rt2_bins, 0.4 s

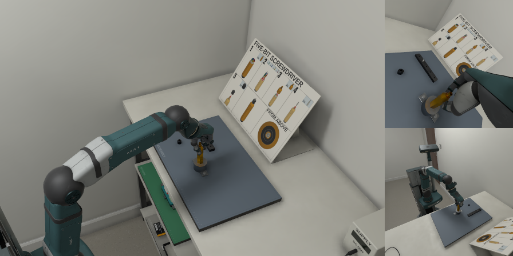R 587 59 112, 0 0 -100, 100 8 0, 4, tips 9 34 124, 17 61 125, 6 45 70. Camera 5 -702 1068, 43 60 -67, 82 -57 1

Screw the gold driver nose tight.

0 128 129 128 128 128 128 214 123 110 132 128 145 133 128 128 128
